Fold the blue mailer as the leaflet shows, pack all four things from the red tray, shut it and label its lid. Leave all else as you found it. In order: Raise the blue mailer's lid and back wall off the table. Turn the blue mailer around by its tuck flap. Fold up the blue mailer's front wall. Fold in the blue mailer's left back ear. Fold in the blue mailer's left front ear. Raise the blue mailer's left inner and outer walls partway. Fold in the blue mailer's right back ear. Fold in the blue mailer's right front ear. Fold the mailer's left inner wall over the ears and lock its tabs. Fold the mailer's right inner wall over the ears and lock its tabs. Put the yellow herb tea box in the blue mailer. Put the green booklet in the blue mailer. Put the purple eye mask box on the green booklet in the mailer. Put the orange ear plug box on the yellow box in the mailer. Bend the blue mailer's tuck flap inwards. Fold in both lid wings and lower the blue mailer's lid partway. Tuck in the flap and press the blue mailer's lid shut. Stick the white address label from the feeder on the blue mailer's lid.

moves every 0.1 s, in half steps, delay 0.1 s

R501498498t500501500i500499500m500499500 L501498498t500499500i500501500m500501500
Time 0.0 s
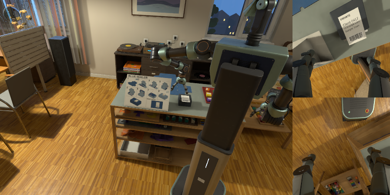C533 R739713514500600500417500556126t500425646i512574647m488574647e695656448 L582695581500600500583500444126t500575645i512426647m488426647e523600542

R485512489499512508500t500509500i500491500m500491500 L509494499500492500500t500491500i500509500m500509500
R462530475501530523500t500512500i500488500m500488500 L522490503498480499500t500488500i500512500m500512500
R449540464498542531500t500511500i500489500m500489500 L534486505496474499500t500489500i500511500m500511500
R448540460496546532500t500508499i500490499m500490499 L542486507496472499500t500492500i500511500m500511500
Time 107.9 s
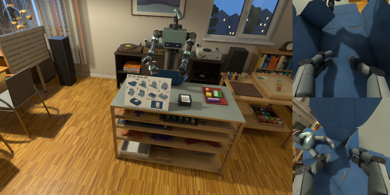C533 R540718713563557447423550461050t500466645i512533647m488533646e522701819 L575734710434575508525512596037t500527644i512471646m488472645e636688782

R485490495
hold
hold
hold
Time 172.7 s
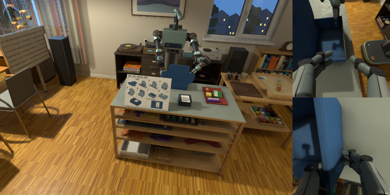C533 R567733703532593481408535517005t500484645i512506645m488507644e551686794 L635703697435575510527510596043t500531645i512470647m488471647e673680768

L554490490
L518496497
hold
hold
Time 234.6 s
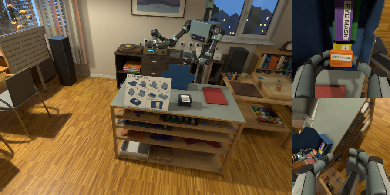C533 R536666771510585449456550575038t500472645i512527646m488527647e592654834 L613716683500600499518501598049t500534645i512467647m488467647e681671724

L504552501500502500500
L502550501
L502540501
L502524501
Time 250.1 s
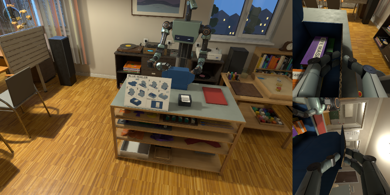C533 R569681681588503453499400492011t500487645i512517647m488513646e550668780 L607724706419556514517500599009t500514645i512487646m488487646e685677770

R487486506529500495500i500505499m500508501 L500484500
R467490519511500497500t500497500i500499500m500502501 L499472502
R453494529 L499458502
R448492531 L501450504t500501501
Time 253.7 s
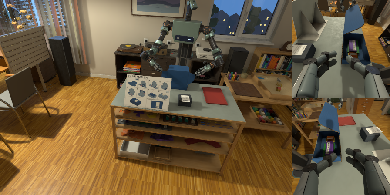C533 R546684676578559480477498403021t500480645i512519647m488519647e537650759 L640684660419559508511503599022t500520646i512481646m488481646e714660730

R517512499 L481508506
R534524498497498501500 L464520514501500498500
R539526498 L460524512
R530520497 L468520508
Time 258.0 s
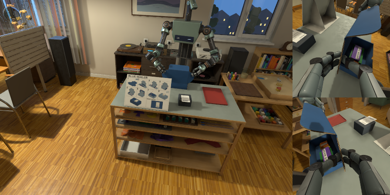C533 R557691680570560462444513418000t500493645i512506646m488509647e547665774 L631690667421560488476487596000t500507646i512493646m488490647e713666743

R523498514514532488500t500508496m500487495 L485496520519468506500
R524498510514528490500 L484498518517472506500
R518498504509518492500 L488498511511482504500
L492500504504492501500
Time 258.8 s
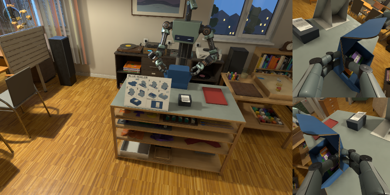C533 R560690682564560452428525435000t500492645i512507646m488508646e552670783 L629690670423560477454475585000t500507646i512492646m488492646e713668751

R521500507512526489500t500499500i500501500m500501500 L485500514517474506500t500501500i500499500m500499500
R525500508515534486500t500498500i500502500m500502500 L482502517518466508500t500502500i500498500m500498500
R525502508514536483500t500498500i500503500m500503500 L482502517520464511500t500503499i500497500m500497500
R525502508513538479500 L480504517519462513500i500496500m500497500
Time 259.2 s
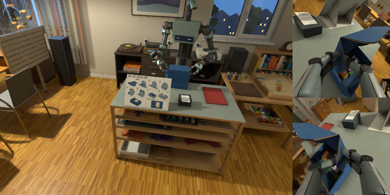C533 R563690684558559445419536454003t500490645i512509646m488511647e557673787 L626690672426559468440464571003t500510647i512490646m488490646e710670757

R525504508512540477500 L480504517518460516500t500502499m500497500
R525506512507540477500 L481506521515460520500t500501500
R524510516500536479500 L484510524508464520500
R521516526488526484500t500501499 L490516530496474518500
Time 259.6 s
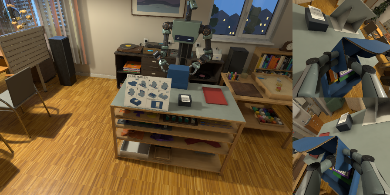C533 R567691686550555433417552480008t500487646i512511646m488515647e567676795 L623691676430555454429448547011t500513646i512486646m488484647e702674769

R517522533478514491500m500496499 L496520537482486515500t500497499i500499501
R516526535471506499500i500498500m500494499 L500526540473494512500t500493497i500503499m500505498
R514532536470500503500t500504498m500493498 L500530538470498509500t500492497i500504499m500506498
R510536533470498503500t500503499i500499500m500495499 L502534534470500507500m500507498
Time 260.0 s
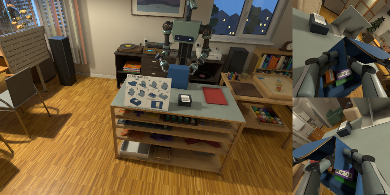C533 R570694692544540420417551480012t500485646i512512647m488516648e574677810 L622694683430540440429448548013t500514646i512484646m488482647e696672788

R510538528472498503500t500505498i500497499m500494498 L501536528473502506500t500492497i500506499m500508498
R508538521473498504500t500508497i500494498m500492497 L501536523475502505500t500491496i500506498
R508536515476498503500t500509497 L498534518477502505500t500491496i500507498m500509497
R506534515478498503500t500509497 L499532516477502505500t500491496i500508498m500510497
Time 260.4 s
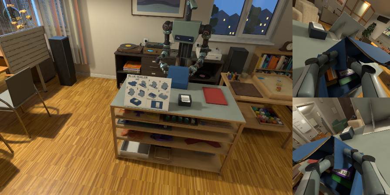C533 R571701699543522413415542469011t500486645i512513647m488517647e576676822 L624701690430523433431458558011t500511645i512484646m488482647e694668800

R506534515478498503500t500509497i500493498m500490497 L499532515477502505500
R506534515478498503500t500509496i500492497m500490496 L499532515477502505500t500490496i500509498m500511497
R506536513478498503500t500509496m500489496 L498534514477502505500
R506540513476498503500 L498536512475502505500
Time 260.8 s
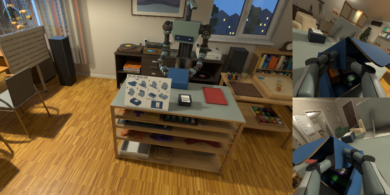C533 R571706702543510410414535463010t500488645i512513647m488517647e575676824 L624706693429511430431465564010t500510645i512484647m488482647e693668801

R506536508478498503500 L498532508477502505500
R503522503 L497520501
Rt500509497i500492497
R503504499
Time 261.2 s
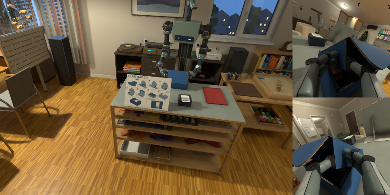C533 R572711704542500409413528460009t500488644i512512646m488517647e574676823 L625711694430501429432472567009t500510645i512484647m488483647e691669799

Lt500493497i500507498m500510497
R504504501497500503500t500506498i500495498m500492498 L498500499494502498500m500509497
R504502508488508517500t500501500i500499500m500498500 L504500501481498487500t500494498
R505502512482516530500t500498500i500501500m500501500 L508500502471492480500
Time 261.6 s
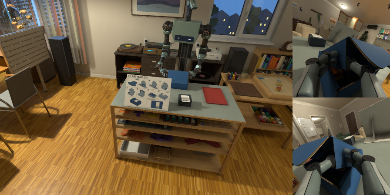C533 R572711704539499408410522462008t500490644i512512646m488517647e576676824 L625711694431500428430478568007t500509644i512485647m488483647e691669799

R503500511481520532500t500496500i500503500m500503500 L507500504469486479500
R500500506484520522500t500495500i500504500m500505500 L505500504475484486500i500504498
R499502504492512512500t500493500i500506499m500506499 L501500503486490491500i500504498m500507498
R498502508t500491501i500508500
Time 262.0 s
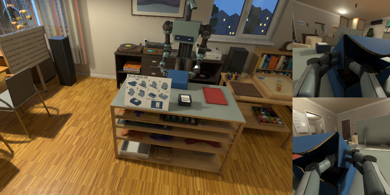C533 R572711706528495404404503472015t500486644i512516647m488520647e580675826 L627711695437495422422497563002t500507644i512488646m488486646e689669800

R494500523t500492501m500502499 Lt500496498
R490502545498500499500i500504500 Li500502500m500504499
R483504564
R478498567501494504500t500498500
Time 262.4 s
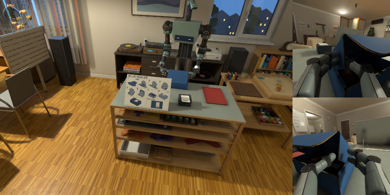C533 R570712712527494404404503473028t500477645i512523647m488523646e580674830 L627711694438495422422498563002t500507644i512488645m488487646e688669800

R476484547506476515500 Li500503499m500505499
R480466523508462521500 Lt500495498
R494446504508456526500
R512432495510454526500
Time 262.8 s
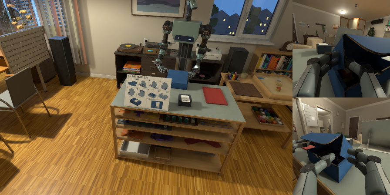C533 R566707721546502411411493454030t500476645i512523646m488523646e569672839 L627711695438494422422498563002t500507644i512488646m488487647e688669800

R530426487512454527500
R543426478510454528500
R552432469510454528500
R557444462512456527500
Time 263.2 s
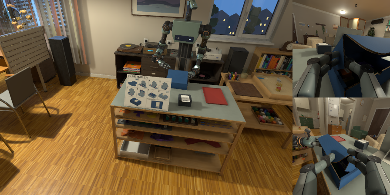C533 R575690717573523436439480424030t500476645i512523646m488523646e559674829 L626711695438495422422498563002t500507644i512488646m488487647e688669800

R560464457512456527500
R562486451510456526500
R560518446510456526500
R551534453509460524500
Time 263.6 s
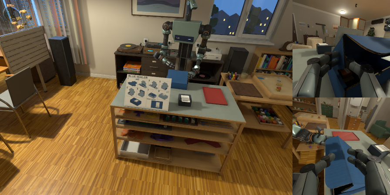C533 R587687708582540460466478409030t500476645i512523646m488523646e567677808 L626711695438495422422498563002t500507644i512488646m488487647e688669800

R529522476506476513500
R510506495503492505500
hold
hold
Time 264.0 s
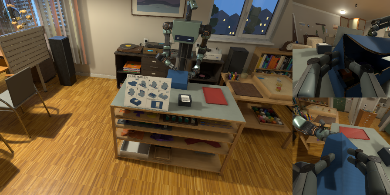C533 R592691704583549474482479404030t500476645i512523646m488523646e574675792 L627711694438495422422498563002t500507644i512489646m488487647e688669800

R499508508500502500500t500498500i500502500m500502500
R498516512500504500500
R499518510
R500514506
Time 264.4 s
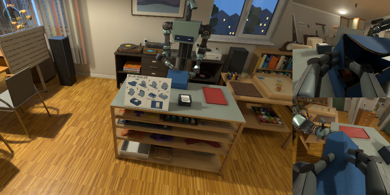C533 R592694705583549472480479404033t500474645i512524646m488524646e574675794 L627711694438495422422498563002t500507644i512489646m488487647e688669800

R501508504
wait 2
Lt500496498i500502500m500504499
Lt500499500i500501500m500501500
Lt500501500i500499500m500499500
Rt500500501 Lt500502500i500498500m500498500
Lt500503500i500496500m500496500
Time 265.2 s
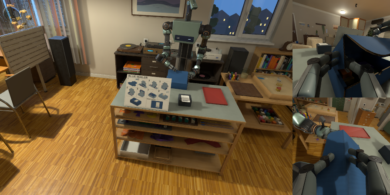C533 R592695706583549472480479404034t500474645i512525646m488526646e574675795 L627711694438495422422498563004t500508645i512488646m488486647e688669800

Rm500499500 Lt500504500i500495500m500495500
Lt500511501i500492501m500492500
Lt500511501i500494501m500495500
hold
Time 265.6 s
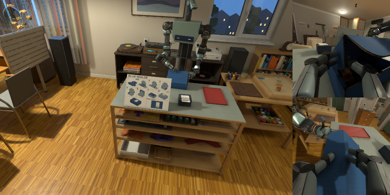C533 R592695706583549472480479404034t500474646i512525646m488526646e574675795 L626711694437495422422498563020t500518645i512481646m488479647e688669800

Rm500498500
Lt500502500
hold
Rt500499499 L503500505
L513500519
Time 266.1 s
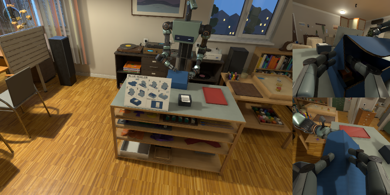C533 R592695706583549472480479404034t500474646i512525646m488525647e574675795 L626711694437495422422498563025t500522646i512480647m488479647e688669800

L526500536
Rt500501500 L538500550
Rt500501500 L545502550502502501500
L535498507515508499500
